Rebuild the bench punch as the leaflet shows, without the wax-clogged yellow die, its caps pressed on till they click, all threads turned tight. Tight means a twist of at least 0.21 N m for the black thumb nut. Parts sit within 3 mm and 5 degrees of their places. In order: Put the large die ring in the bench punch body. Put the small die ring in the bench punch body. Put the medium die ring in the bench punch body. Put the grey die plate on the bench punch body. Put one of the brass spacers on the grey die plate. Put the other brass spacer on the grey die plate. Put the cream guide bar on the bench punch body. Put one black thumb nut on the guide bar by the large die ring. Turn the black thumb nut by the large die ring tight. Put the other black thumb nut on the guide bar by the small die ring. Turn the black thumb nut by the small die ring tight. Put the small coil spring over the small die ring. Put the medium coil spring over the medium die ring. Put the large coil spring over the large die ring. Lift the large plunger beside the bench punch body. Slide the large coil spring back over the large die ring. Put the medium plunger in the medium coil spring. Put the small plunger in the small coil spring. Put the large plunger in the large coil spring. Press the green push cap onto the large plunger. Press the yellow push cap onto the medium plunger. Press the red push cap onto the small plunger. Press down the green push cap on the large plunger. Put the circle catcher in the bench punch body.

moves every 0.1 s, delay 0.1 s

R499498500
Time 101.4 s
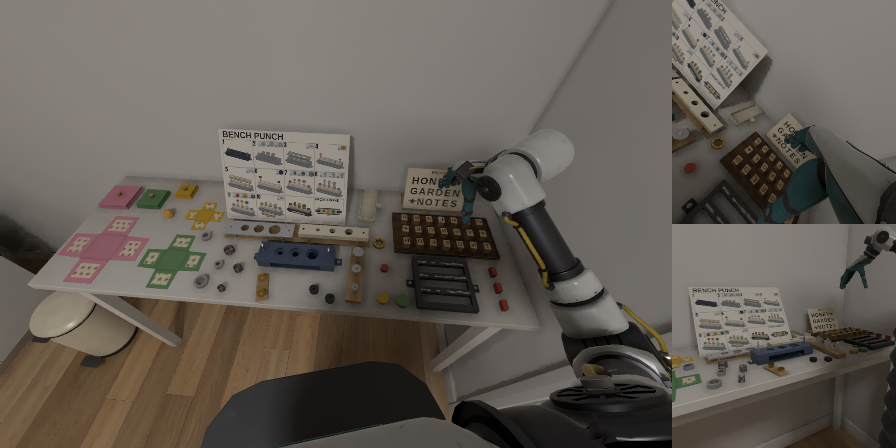C550 R568612364500600500482500598096t515488623i521606624m504606625r487607622l472604602e598604276

hold
Ri501500500r500489501l500498501
Ri502500500m501500500r500458494l502476507
Ri502500500m502500500r502437467l506446496
R498499499m502500500r503450448l507439468
Rr502477457l505462455
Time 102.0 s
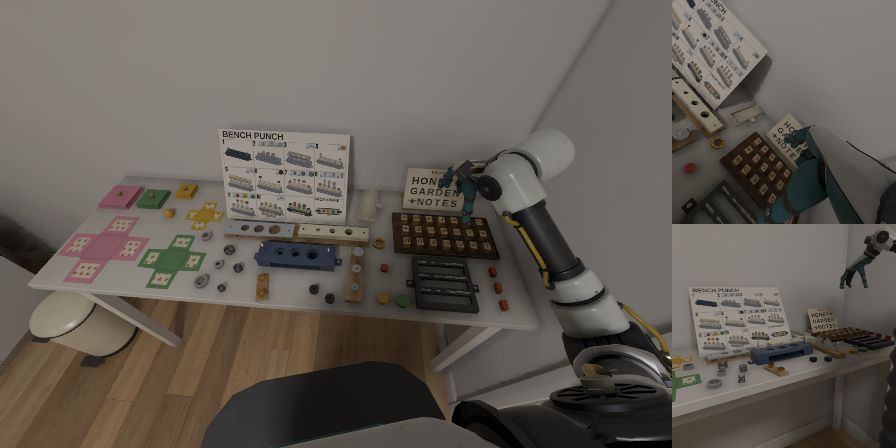C550 R568612364500600500482500598096t515488623i523605624m505606625r488562613l474576609e598604276

Rl501489465
Rl500500486
Rt500501500i501499500m500499500r500501495l500501494
R495503500500499500500t500512501i500485501m500488500
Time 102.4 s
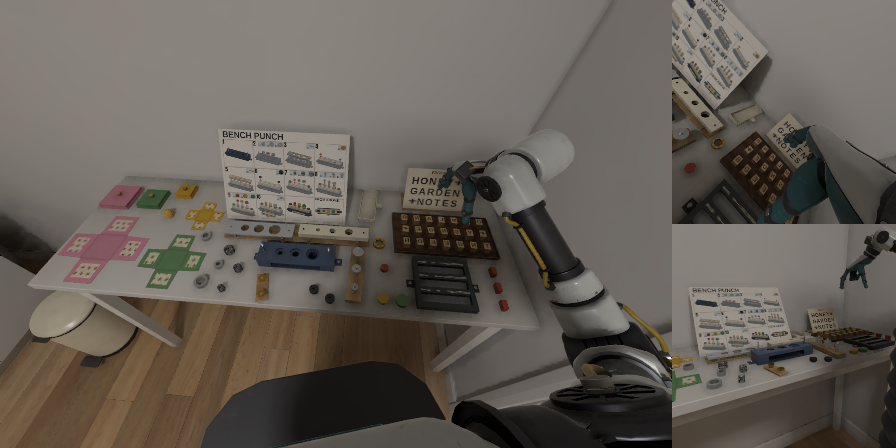C550 R568612364500600500482500598096t515488623i523606624m506606625r490539570l478538563e598604276

R489511500500498500500i500485501
R480523501500496500500t500514501i500487500m500488500
R471535501501494500500t500512500i500489500m500488500
R465543501501492500500t500513500i500490500m500488500
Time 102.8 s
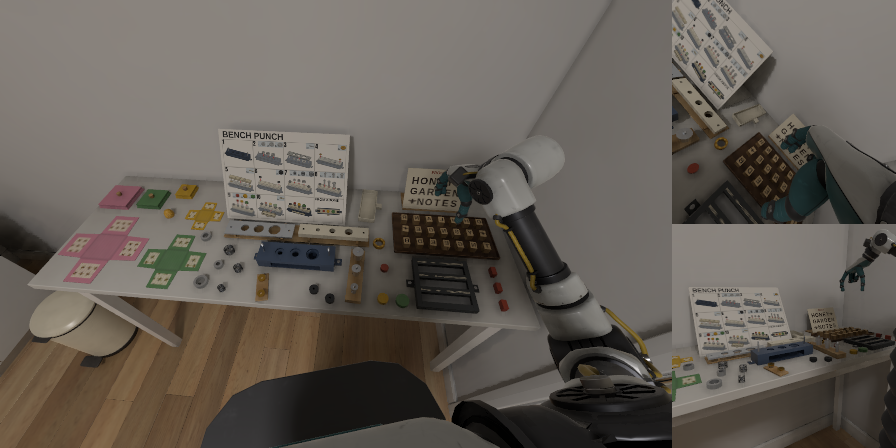C550 R565616364500600500480500598077t515500624i523590625m506594625r490540566l478539560e592609276

R463547500501491500500t500506500i500495500m500489500
R464546501501491500500t500505500i500497500m500495500
R465545500501492500500t500504500i500497500l501500499
R470538500501493500500t501516498i500491499m500494498r500500497l501500497
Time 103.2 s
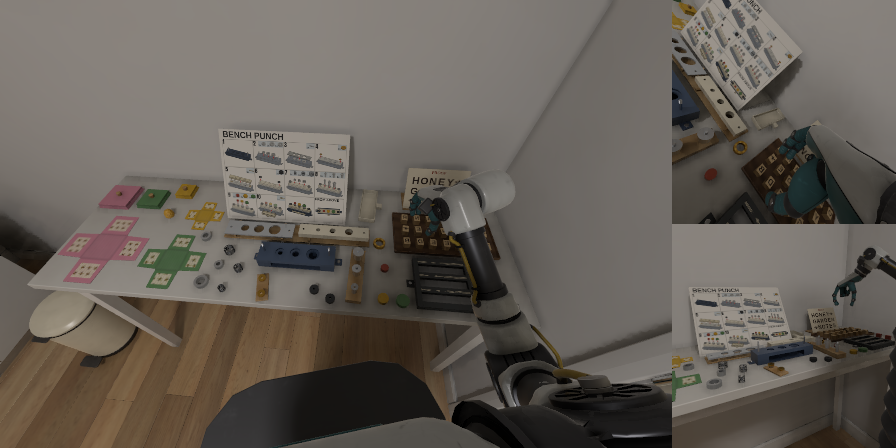C550 R552633364499600501469499595055t515511624i523581625m506581625r490540566l478539560e572623273

R476529500501495499500t500504500i500497500m500497500r500500499l500500499
R486516500501497499500t500497500i500502500m500501500r500500501l500500501
R492507499m500503501
Rr500500501
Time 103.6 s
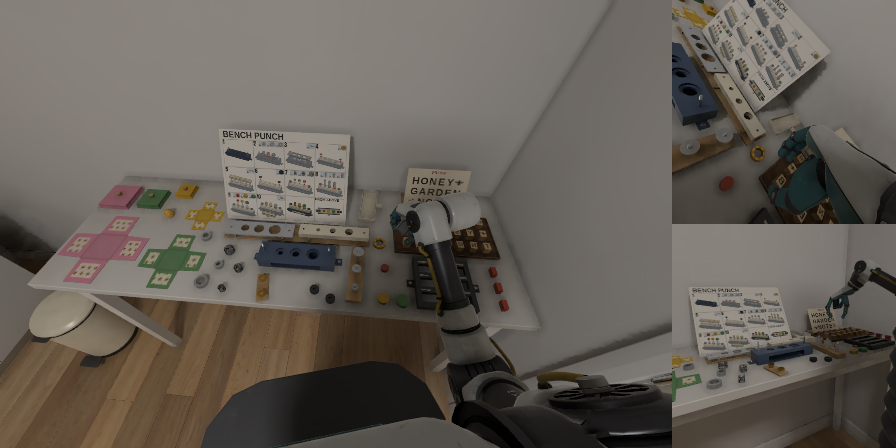C550 R543645365500600501462498593044t515518624i523577625m506578625r490540565l479539559e559628270

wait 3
R499499500
R499498499
R498497499
hold
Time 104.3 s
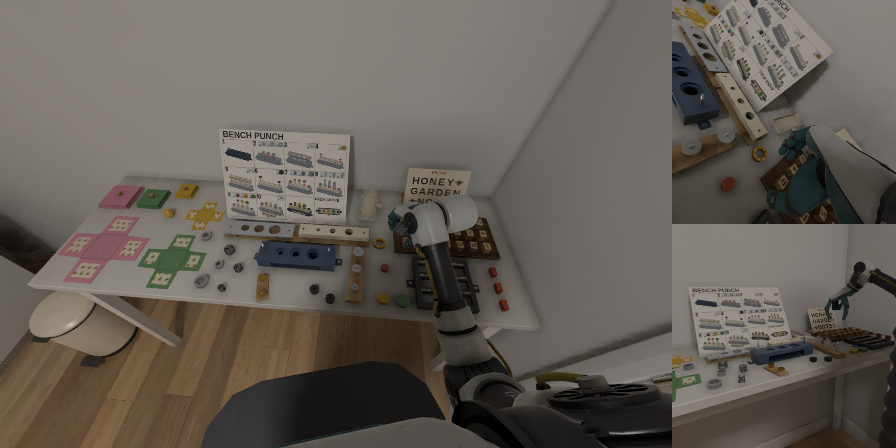C550 R542646365500600502462498593051t515514624i523579625m506580625r490540566l479539560e558629269

hold
hold
hold
B500505502
B501514506
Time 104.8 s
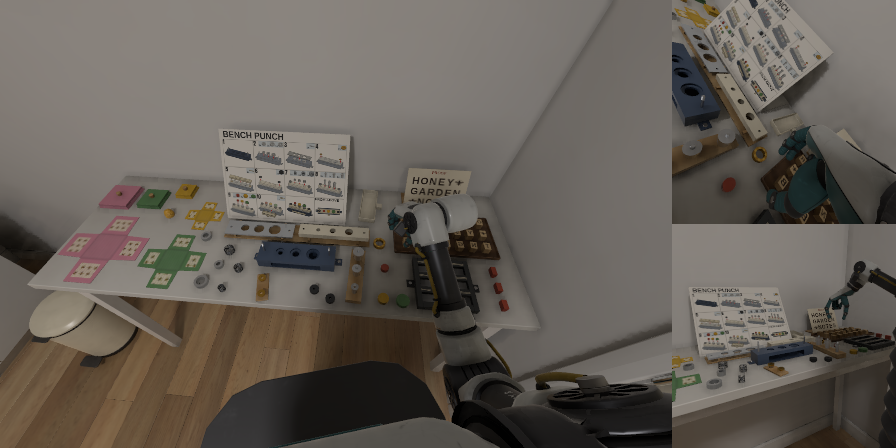C550 R542645364500600502462498593051t515514624i523579625m506580625r490540566l479539560e558629269

R498498499500500500500 B501525510
B502535514
B502544517
B502552520
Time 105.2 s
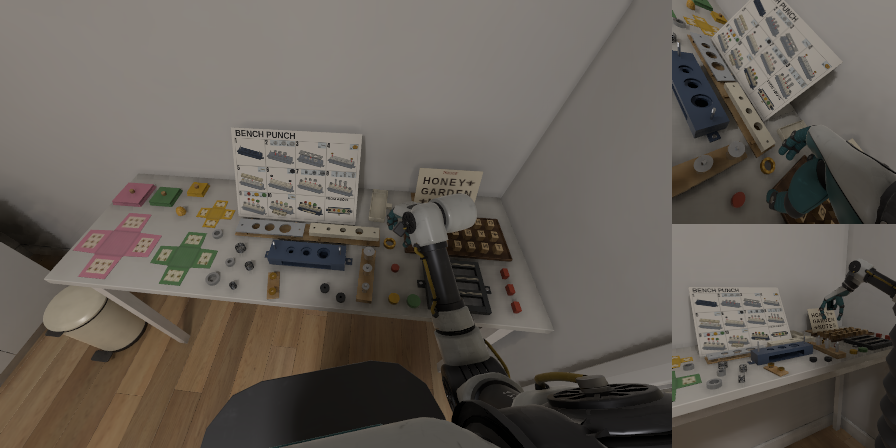C550 R541645364499600502462498593051t515514624i523579625m506580625r490540566l479539560e555629269

B502559523
B502565526
B502569528
B502570528
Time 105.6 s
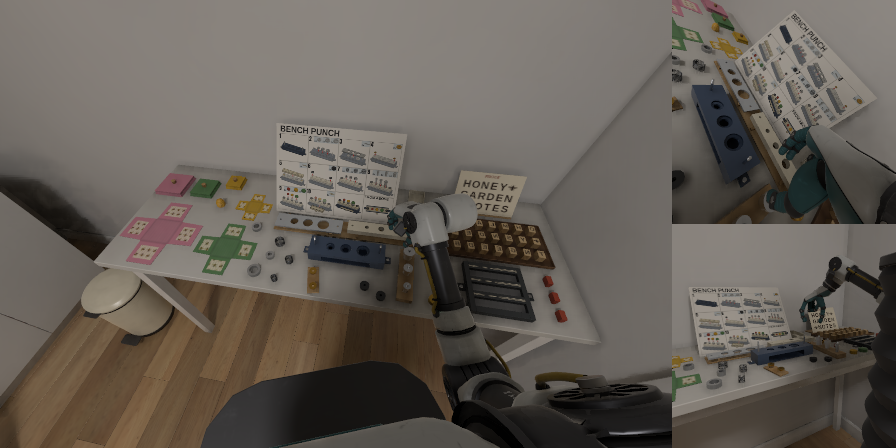C550 R541645364499600502462498593051t515514624i523579625m506580625r490540566l479539560e556629269

B502571528
B502572529
R499498499 B502569527
B502564525
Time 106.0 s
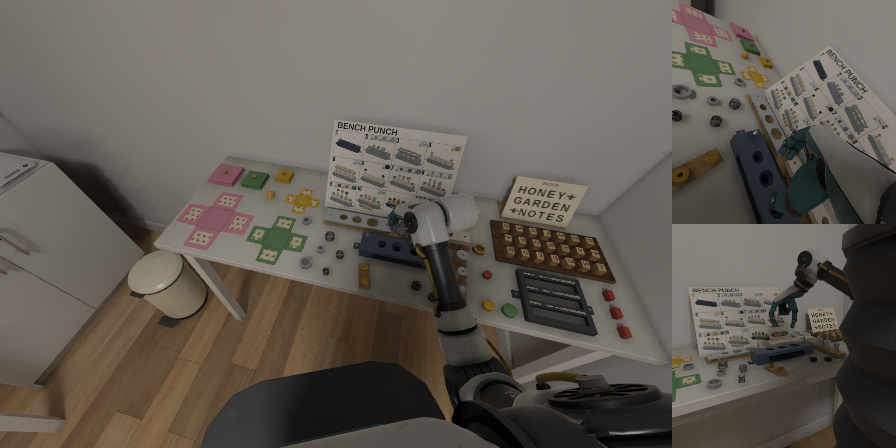C550 R542645364499600502462498593051t515514624i523579625m506580625r490540566l479539560e558629269

B502559523
B501552521
B501543518
B501535514
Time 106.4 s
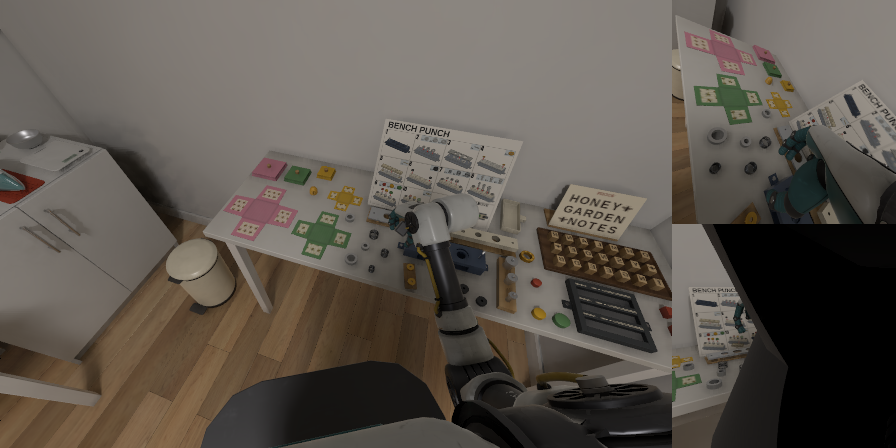C550 R543645365500600502462498593051t515514624i523579625m506580625r490540566l479539560e560629269

B501524510
B501514505
hold
hold
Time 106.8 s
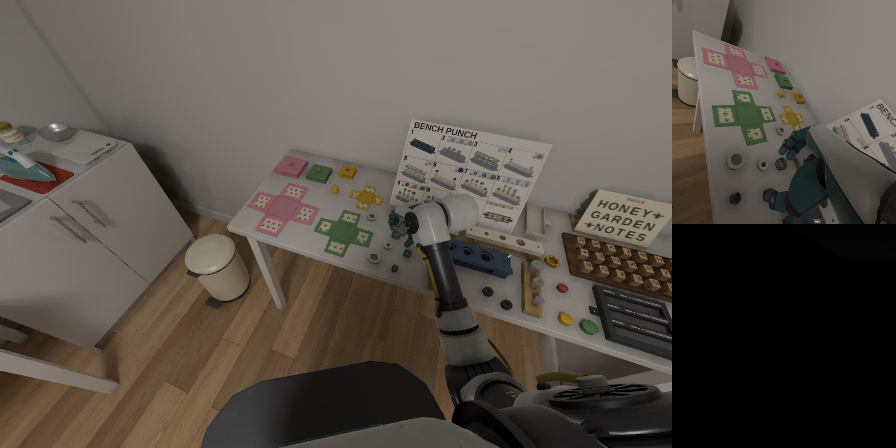C550 R543645365500600502462498593051t515514624i523579625m506580625r490540566l479539560e560629270

hold
hold
hold
hold
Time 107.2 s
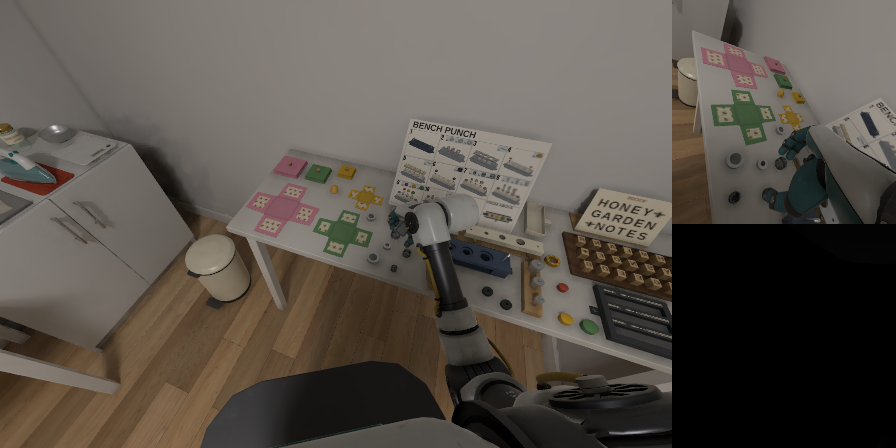C550 R542646364499600502462498593051t515514624i523579625m506580625r490540566l479539560e558629269

hold
hold
hold
R491504500500498500500
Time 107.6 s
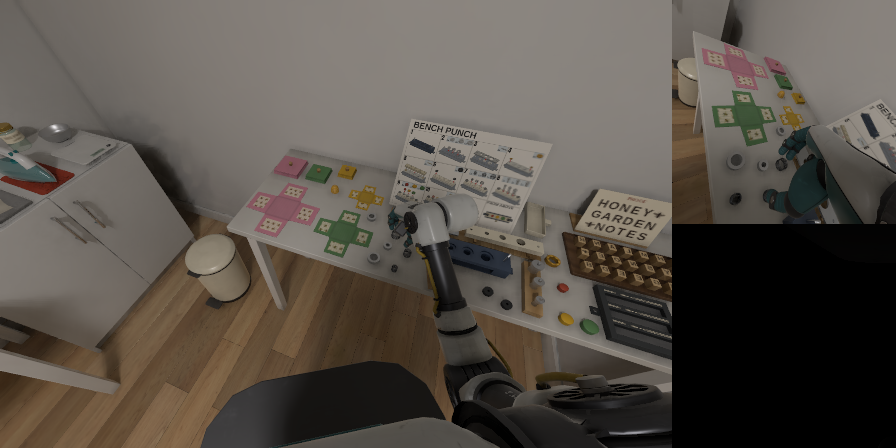C550 R542645365499600502462498593051t515514624i523579625m506580625r490540566l479539560e558629269

R480510500500495500500
R467519501501492500500
R462527501501489500500
R465535501501491500500
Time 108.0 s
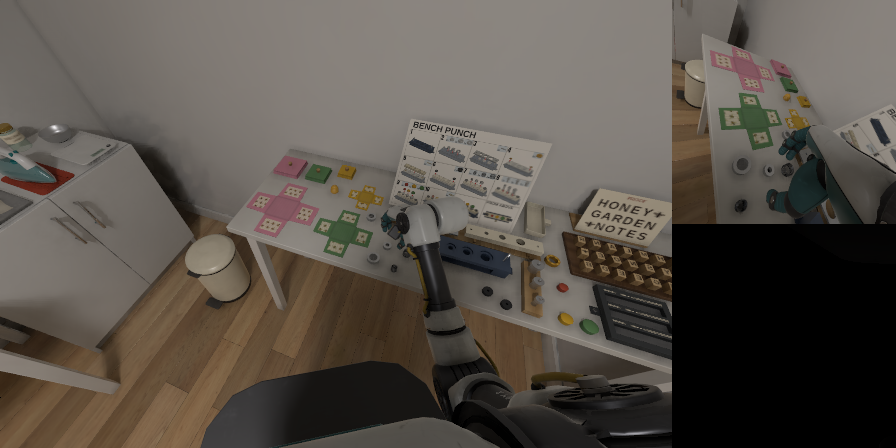C550 R536649365499600502457498590051t515514624i523579625m506580625r490540566l479539560e551630269

R475537501500495500500
R487531500500498500500
R494522499
R499512499
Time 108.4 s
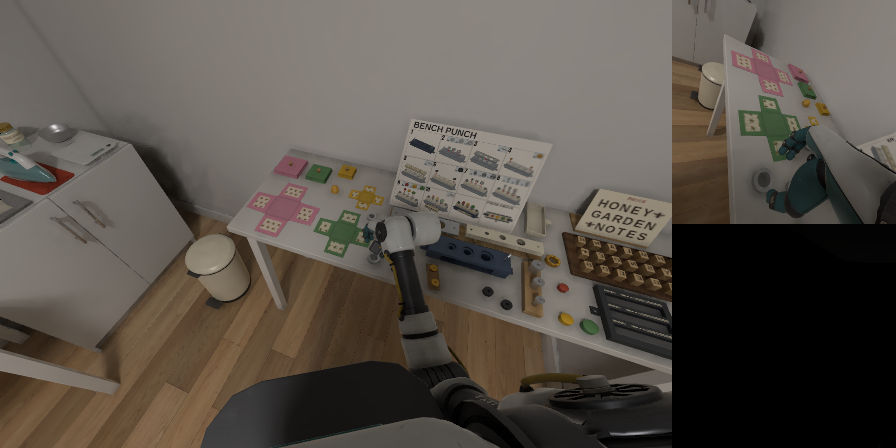C550 R527662365499600502450498586051t515514624i523579625m506580625r490540566l479539560e542631267

R499505499
hold
R499499499
hold
hold
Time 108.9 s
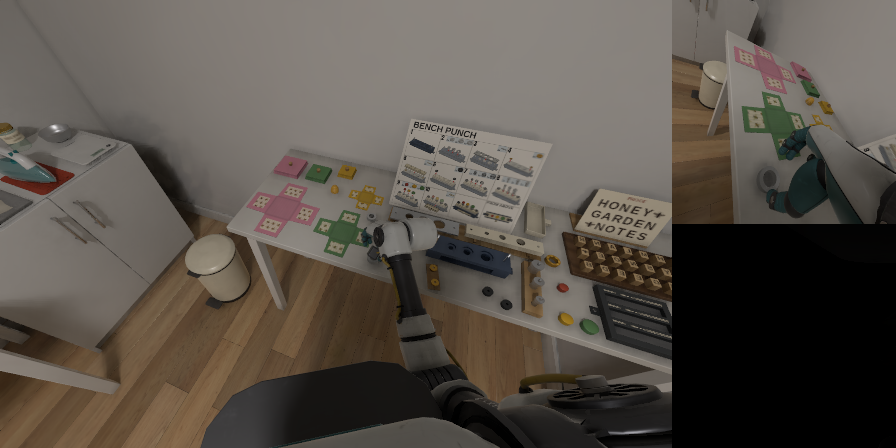C550 R526666365499600502449498586051t515514624i523579625m506580625r490540566l479539560e542631266

R500506499
R501515499
R501521498
R501519499t500506500i500495500m500495500
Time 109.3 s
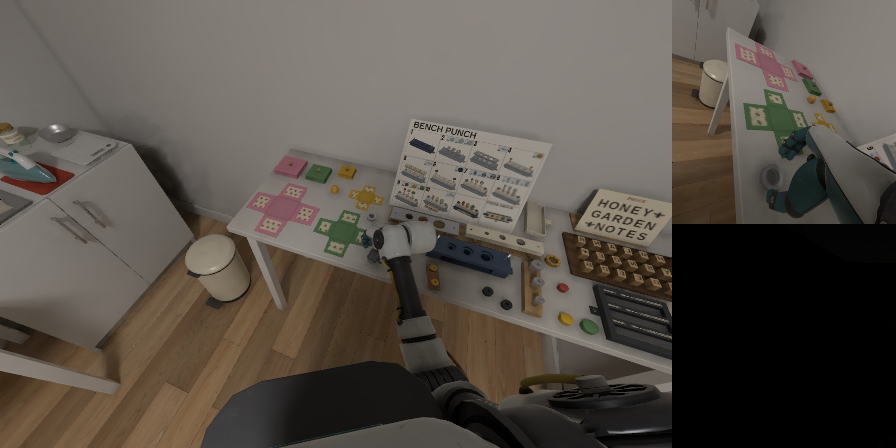C550 R527670365499600502449498586051t515514624i523579625m506580625r490540566l479539560e542631266

R500511499
Ri500495500m500495500
Rt500504500i500495500m500495500
Rt500503500i500496500m500495500
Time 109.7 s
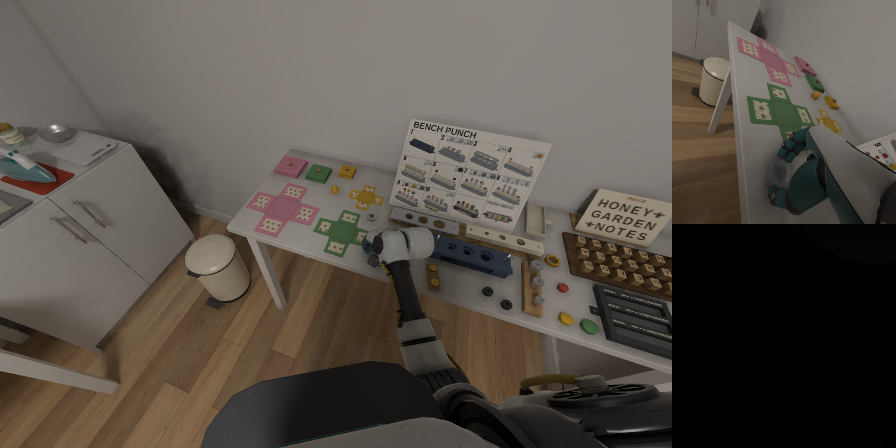C550 R527674365499600502449498586040t515519624i523574625m506575625r490540566l479539560e542631265

Rt500503500i500496500m500495500
Rt500504500i500495500m500495500
Rt500501500i501500500m500499500
Rt500506499i500498500m500498499r500500499l500500499
Rt501512498i499496499m500496498r500500497l501500497
Rt501515497i499494499m500494498
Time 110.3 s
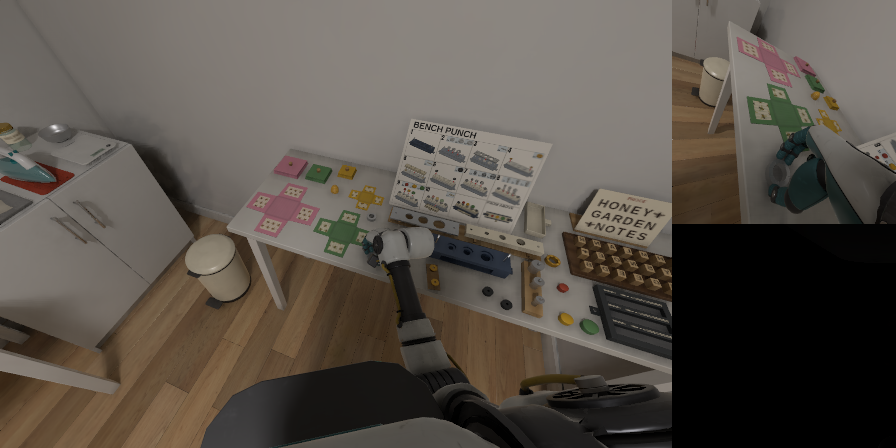C550 R527674365499600502449498586034t515521624i524571626m506570625r490540566l478539559e542631265

Ri499494498m500494498r500500497l501501497
R499497500t501515497i499492498m500492498r500500497l501500497
R500488499t501514497r500500497l500500498
R503476499r500500497l500500498
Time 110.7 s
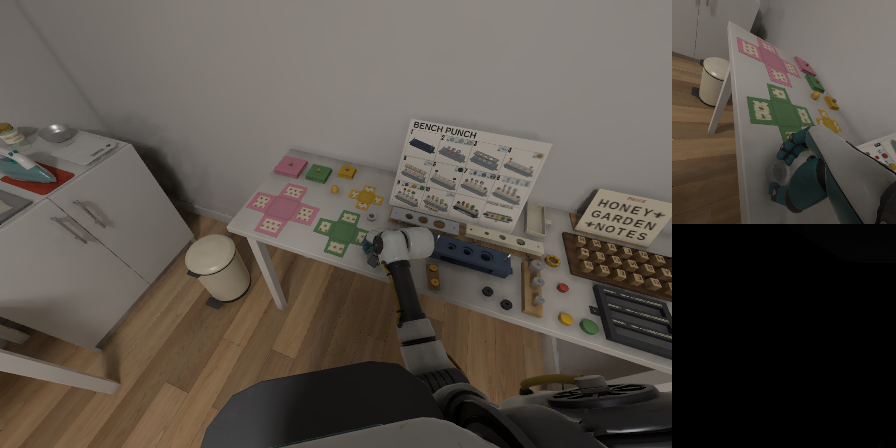C550 R527674365499600502449498586032t515523624i524570625m506570625r490540562l479539555e542631265

R515465499500504500500
R528461499500508500500r500501497l500501498
R544467498500513500500
R554478497500517500500
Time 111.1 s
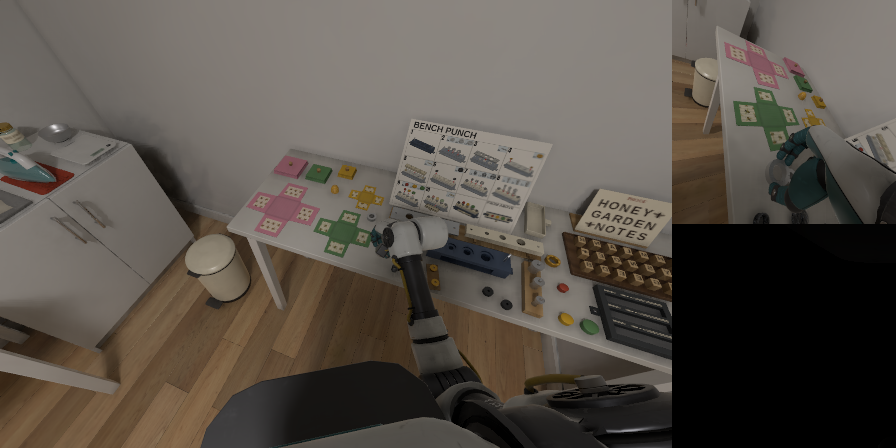C550 R534662365499600502455497589032t516523624i524570625m506569625r490540559l479540553e547631266

R561486496500519500500r500501498l500501498
R562488496500520500500
R562489496500519500500
R561490497500519500500r499501499
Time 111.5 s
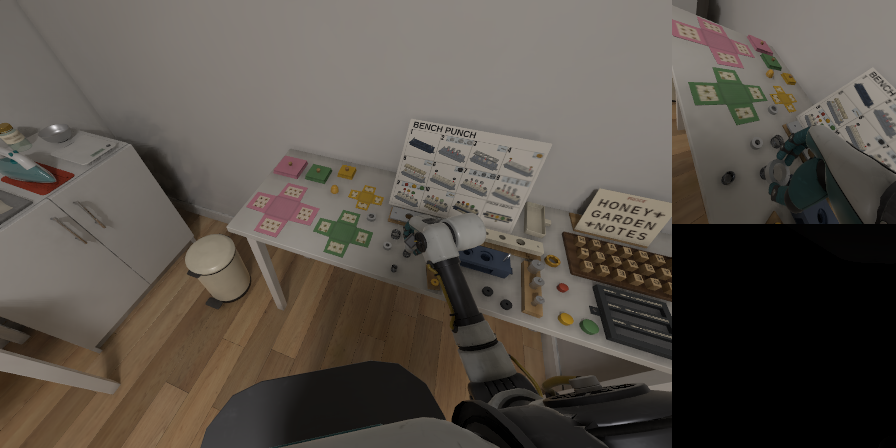C550 R556657364499600503478497598032t516523624i524570625m506569625r490541556l478541551e567628263

R563490497500519500500
R562490497500519500500
R562490497500519499500
R562490497500520499500
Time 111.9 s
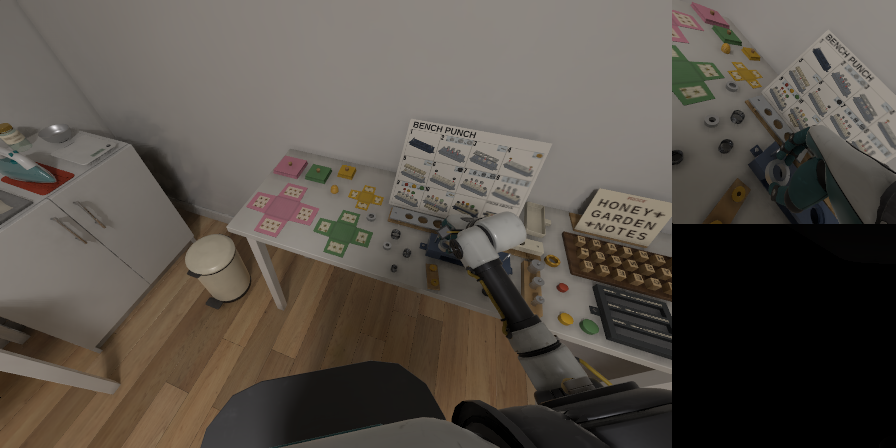C550 R580653363499600503502497600032t516523624i524570625m506569625r490542556l478541551e588618259

R561492497500520499500
R557498497500519500500
R547510498500515500500
R535522498500510499500
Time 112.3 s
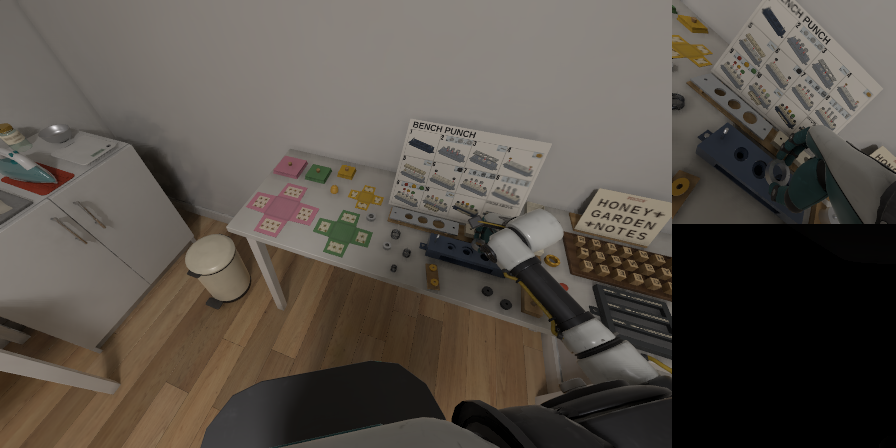C550 R602652363500600503527498596032t516523624i524570625m506569625r490542556l478541551e603605257

R518527499500505499500
R507524499
R501515500
R499507500
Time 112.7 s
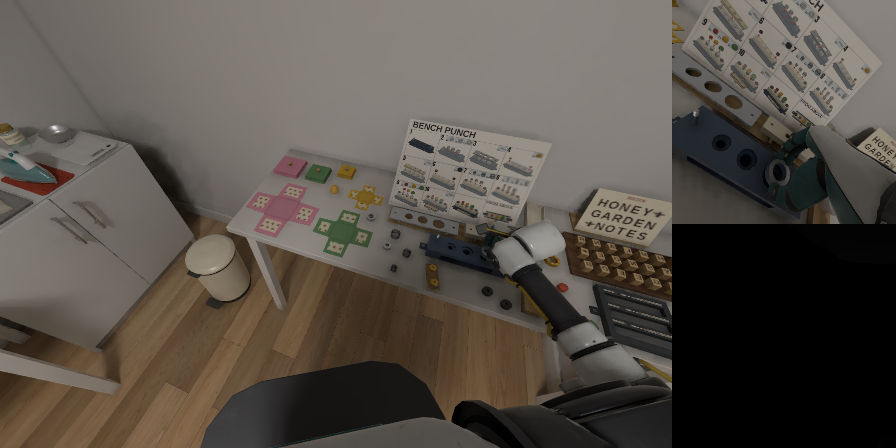C550 R610662362501600502534498594032t516523624i524570625m506569625r490542556l478541551e601607257

R499501500
hold
hold
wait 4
R500500500499500499500
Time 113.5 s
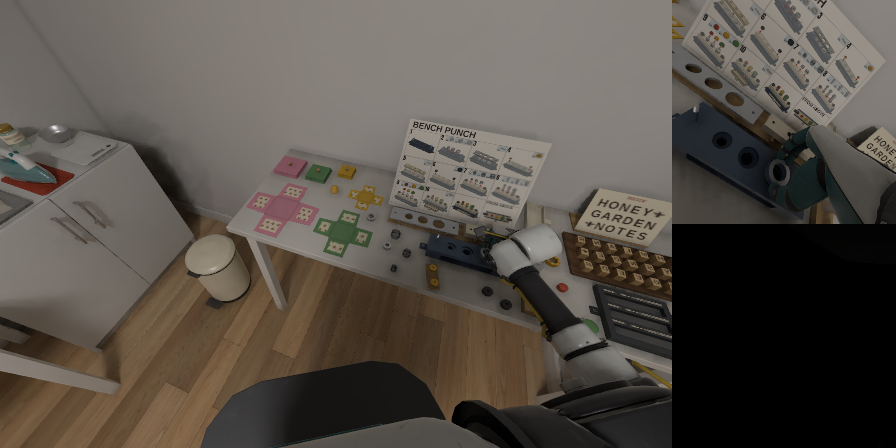C550 R610663362501600502534497594032t516523624i524570625m506569625r490542556l478541551e600609257

R501501500498500498500
R501502500498500498500
R500502499
R499502499
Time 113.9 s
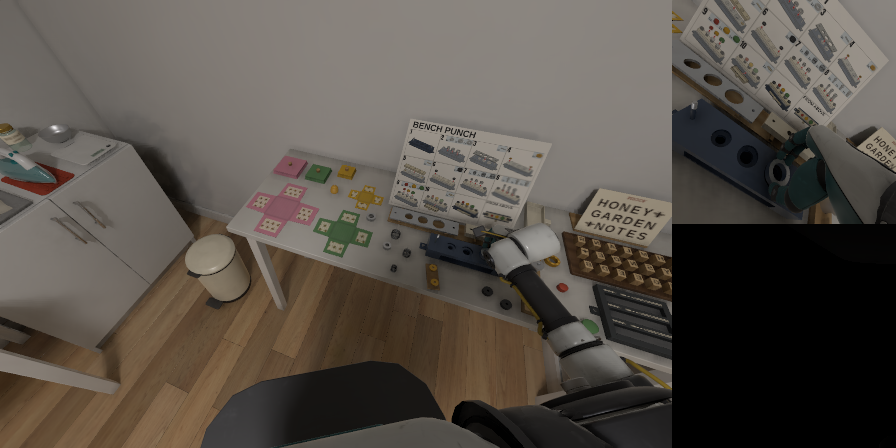C550 R611664362503600500534499594032t516523624i524570625m506569625r490542556l478541551e599610258

R499502499
hold
R499499500
hold
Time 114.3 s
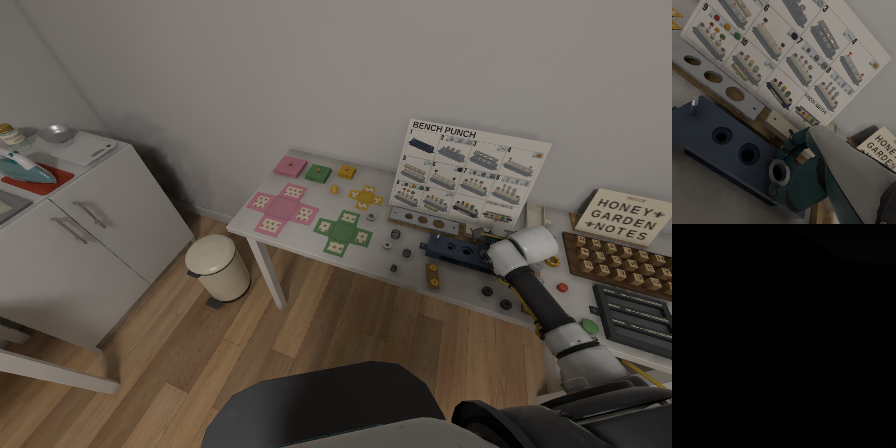C550 R611665362503600500534499594032t516523624i524570625m506569625r490542556l478541551e598611258

hold
Rt500515497r500501500
Rt500507499i500496500m500496499
Rt501500500i500499500m500499500r500499500
Rt500498500i500502500m500502500r500499500
Rt500496500i500505500m500504500
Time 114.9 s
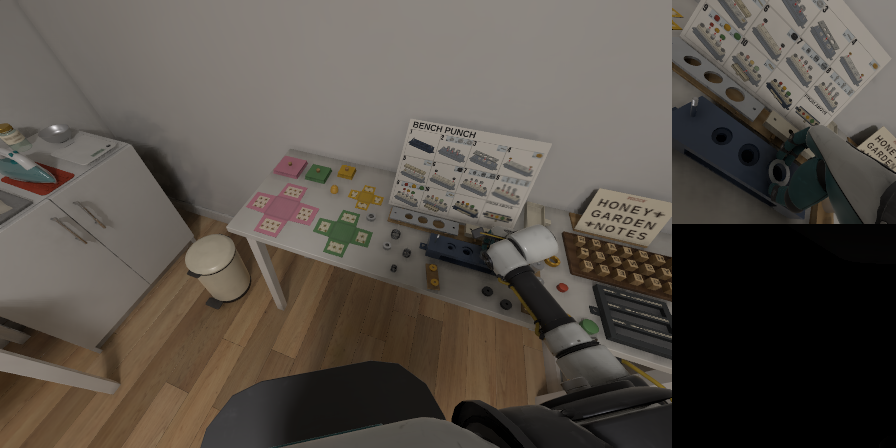C550 R611665362503600500534499594033t515521625i524570626m506569626r490542556l478541551e598611258

Rt500495500i500507500m500508500r500499502l500499501
Rt500496500i500505500m500506500r500499506l501497503
R499493500l501498505
R498483500
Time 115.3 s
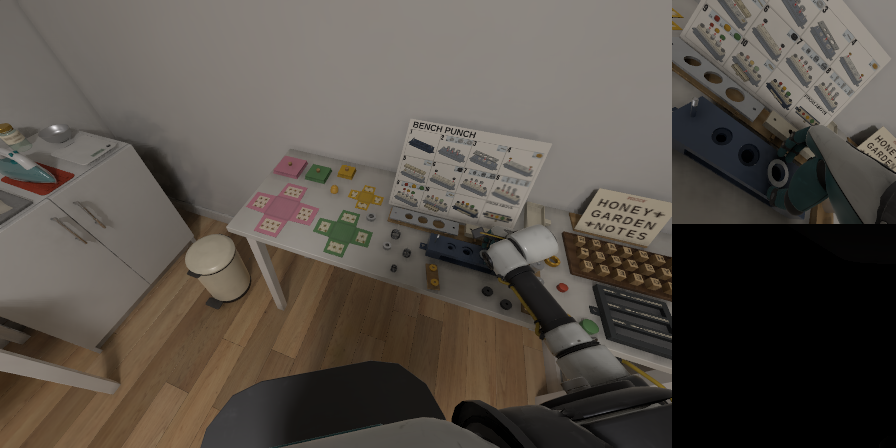C550 R611665362503600500534499594045t516517625i524577625m506576626r490541558l478540552e598611258

R489471502500499500500t500505500i500498500m500498500r500500505l500500505
R474464504500497500500t500510499i499496500m500496499r500500503l500500503
R458468508500495500500t500504500i500498500m500498500r500500503l500500503
R446480511500493501500t500507499i500496500m500496499r500500499l501501500
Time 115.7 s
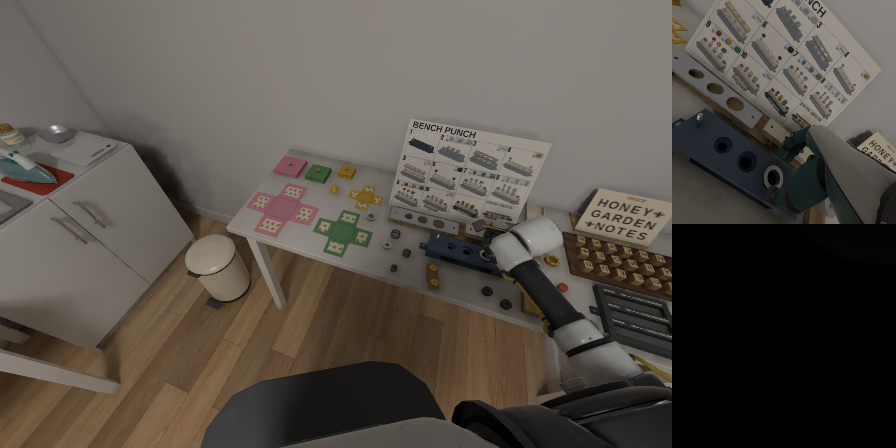C550 R607657363503600501532498595039t516521624i524575625m506575625r490540565l478539558e600608259

R439492512500491501500t499497500i500499500m500499500r500500501l501500501
R437497513501490501500
R437499513501491500500i500501500l500500501
R438499513501491500500m500501500
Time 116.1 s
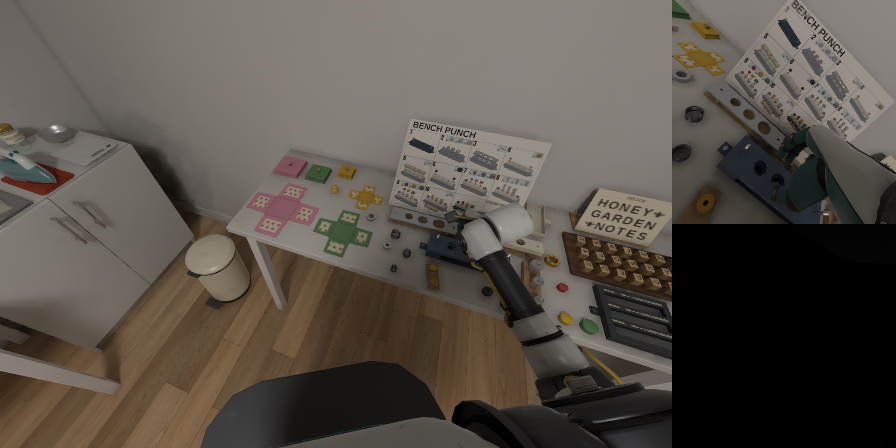C550 R586652367502600501522498598036t515522624i524573625m506573625r490540566l479539559e587618263

R437499513500491501500
R438499513501491501500
R438501512501491501500
R438504512501491501500
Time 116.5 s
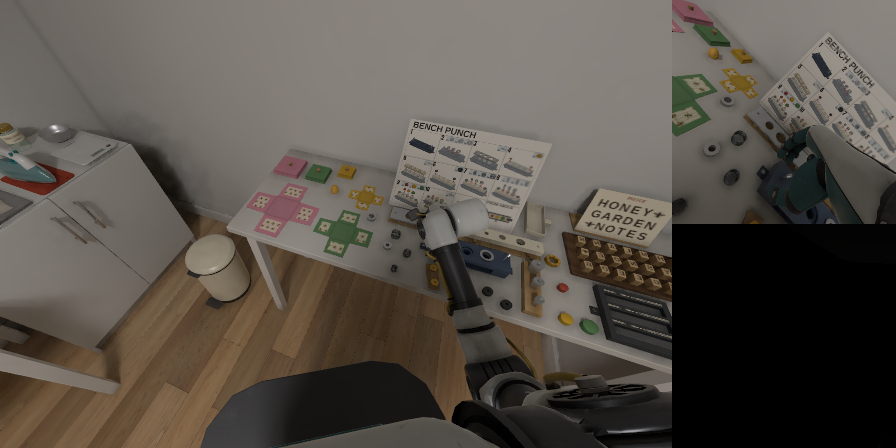C550 R563652372501600503511497599038t515520624i524573625m506574625r490541566l479539560e564627270

R445513510501492501500
R456524508501494500500
R472531505
R486528502
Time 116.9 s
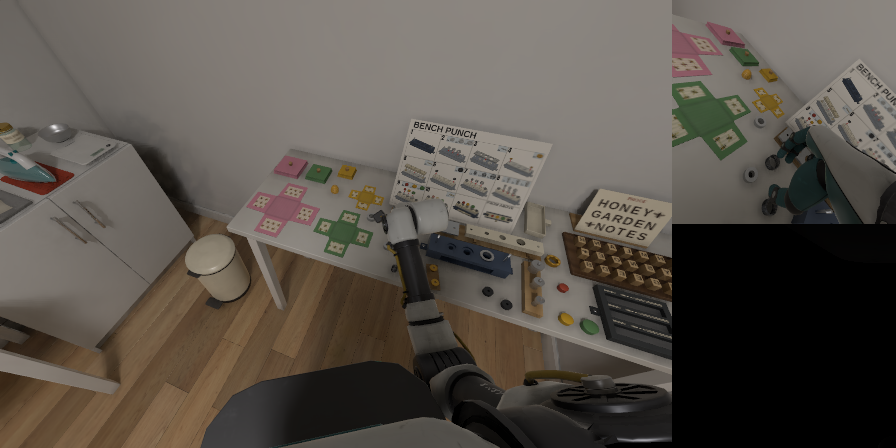C550 R543657376500600504500496600038t515520624i524573625m506574625r490541566l479539560e544629273

R496520500
R499511499
R499504499
hold
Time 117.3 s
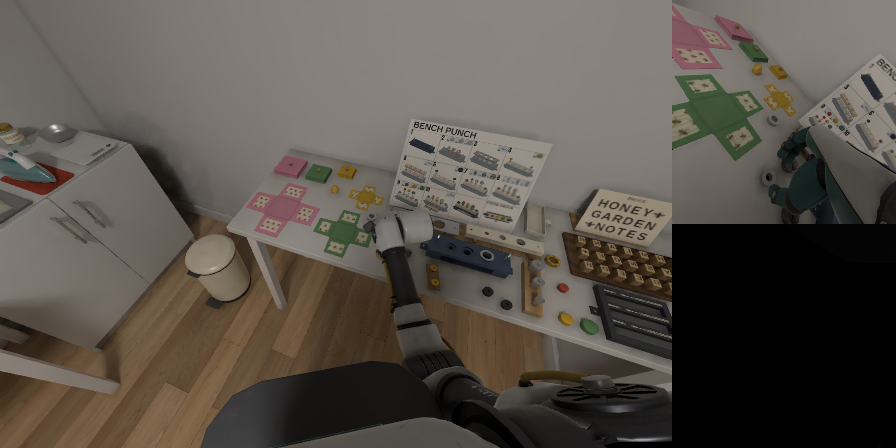C550 R539666377500600504500496600038t515520624i524573625m506574625r490541566l479539560e541629272

hold
hold
R500506499
R500514499
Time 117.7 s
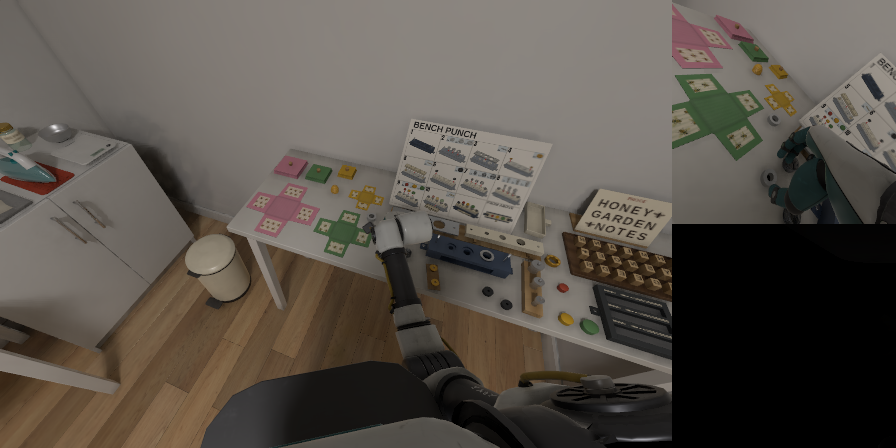C550 R539666377500600504500496600038t515520624i524573625m506574625r490541566l479539560e540630272

R500520499
R499518499500499500500t500505500i500495500m500496500
R499512499
R499505499500500500500i500495500m500496500
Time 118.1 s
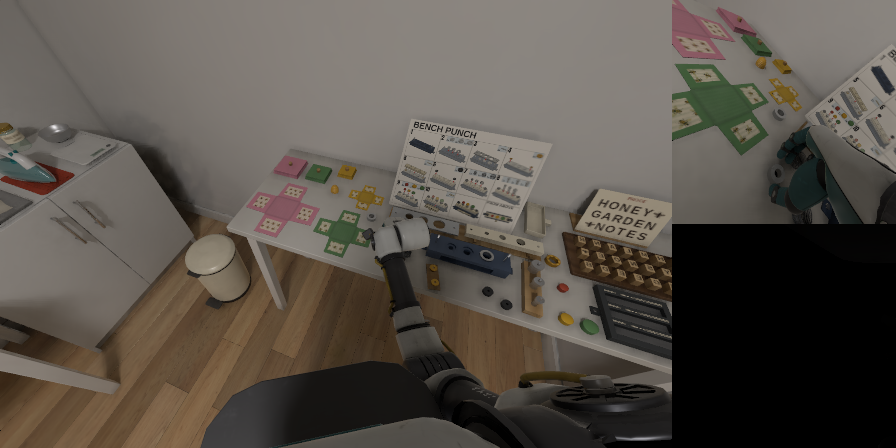C550 R539673376500600504499496600034t515523624i524571625m506572625r490541566l479539560e541630271

Rt500504500i500495500m500496500
R499498499500500500500i500495500m500496500
Rt500503500i500495500m500496500
R499498499500500500500t500504500i500494500m500496500
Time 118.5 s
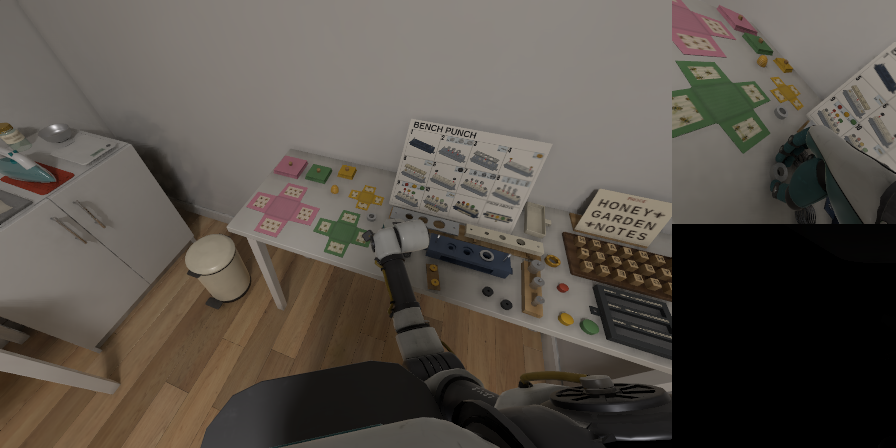C550 R539674376500600503499497600024t515527624i524565626m506567625r490541566l479539560e541630271

Rt500504500i500497500m500496500
Rt500499500i500500499m500496500
Rt500503499i499496499m500499500
Rt501509498i499494499m500498499r500500498l500500499
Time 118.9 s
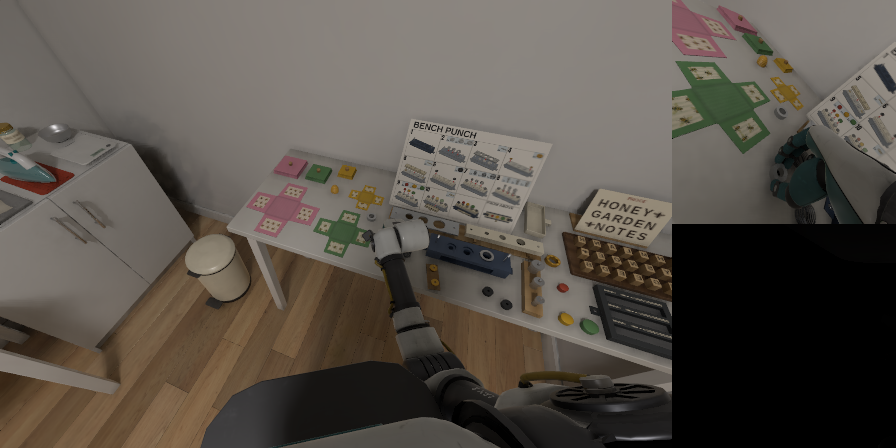C550 R539674376500600503499497600022t515527625i524563625m506563626r490541566l479539560e541630271

Rt501513497i499493499m500497498r500500497l501500497
R500496499t501512497
R501487499t501512497i499493498m500496498r500500497l501501497
R505475499r500500497
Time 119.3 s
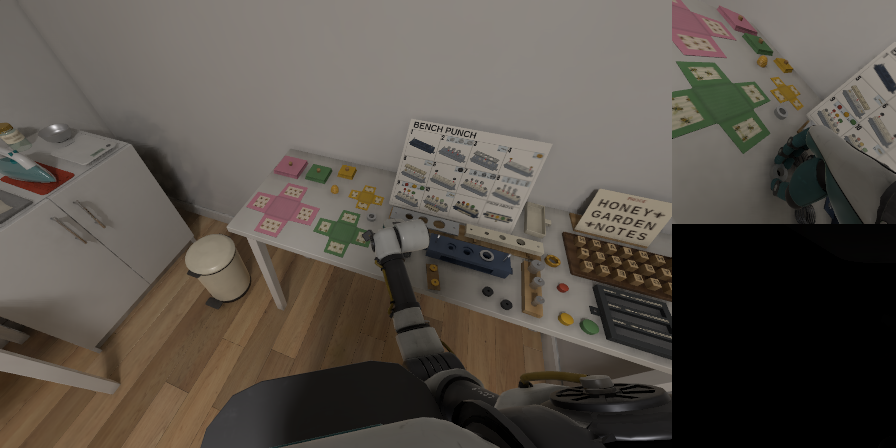C550 R539674376500600503499497600019t515529624i524562626m506564625r490540563l479539557e541630271

R518464498500503500500m500495498l500500498
R535460495500507500500r500500497l500500498
R549463493500511500500l500500498
R555469492500512500500r500501497l500501498
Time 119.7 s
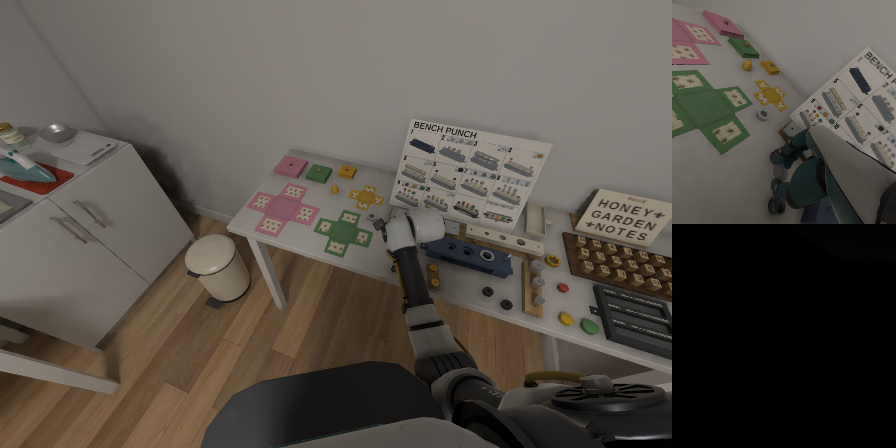C550 R548662375500600504505496600019t515529624i524562626m506564625r490540560l479540554e546630271

R558472492500513500500t502513497i499492498r500501497l500501498
R559475492500513500500
R559480492500514500500
R557488492500514500500i498492497r500501499l500501499
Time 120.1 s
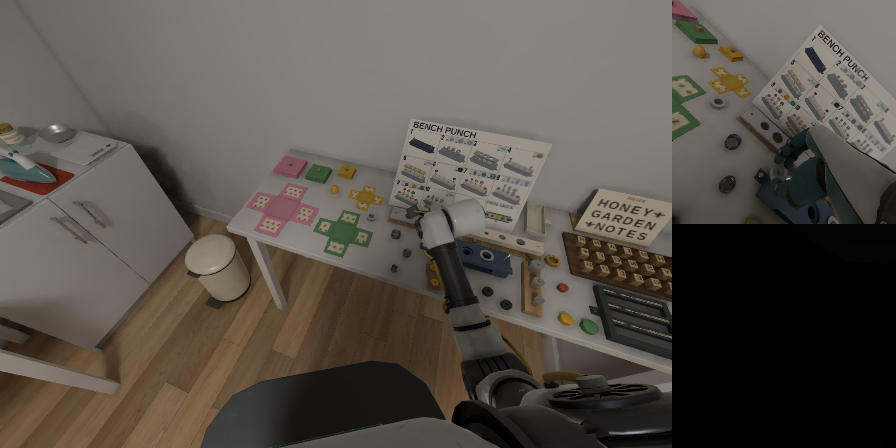C550 R570652373500600504521496598019t515529624i525562626m506564625r490541557l478541552e565627270

R547508493499511499500
R533526495500506499500
R516533497m500495498r499501499
R505527499t502514496i498491497m500494498
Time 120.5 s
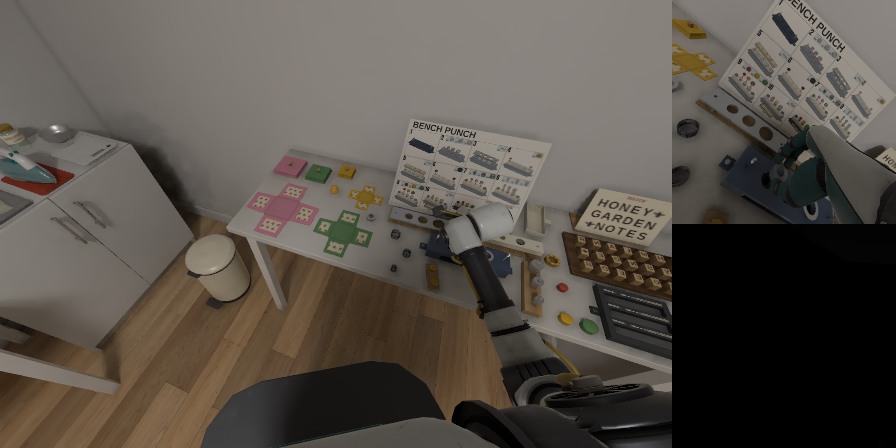C550 R586657371501600503533497594019t515529624i524562626m506563625r490542556l478542551e579622267

R499516500t502515496
R499508499500500500500
R499502499
hold
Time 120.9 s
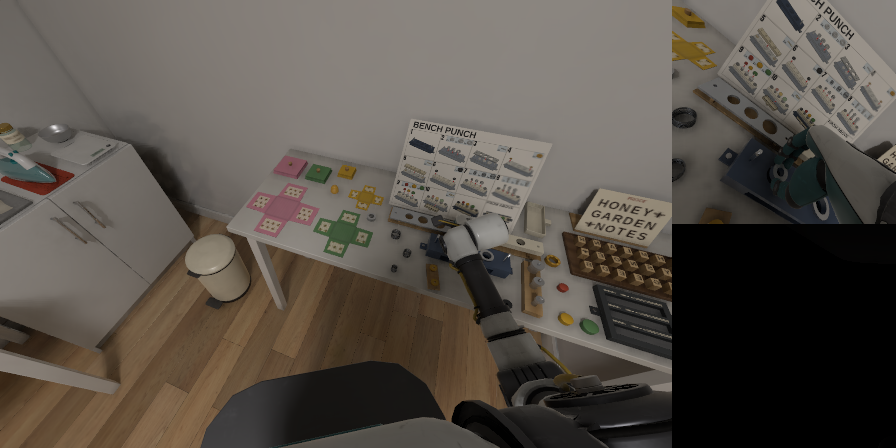C550 R587663371501600503533497594018t515529624i524562626m506563625r489543556l478542551e578623266

hold
hold
R499499500501500501500
R499501499502500503500
R500502499
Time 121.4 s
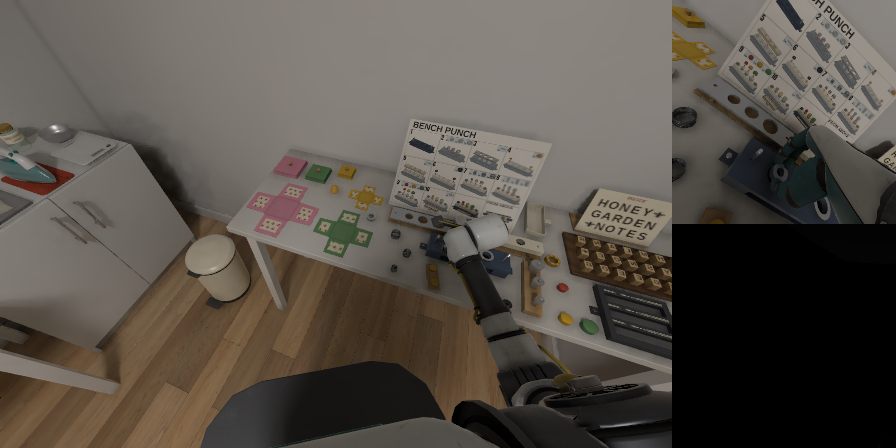C550 R587663371500600504533496594018t515529624i524562626m506563625r489543556l478542551e578623266

R500502499
R499502500501500500500
hold
R499501499
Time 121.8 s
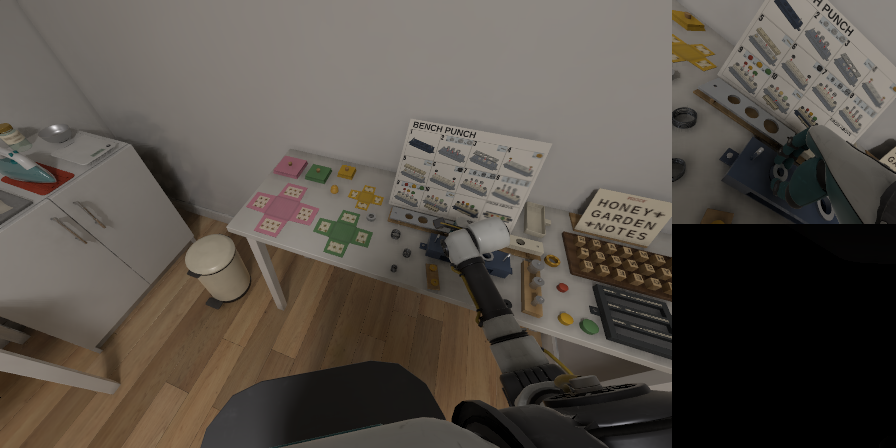C550 R587665371498600506533495594018t515529624i524561626m506563625r489543556l478542551e579623265

R499500499
hold
hold
R499498499
R499496499
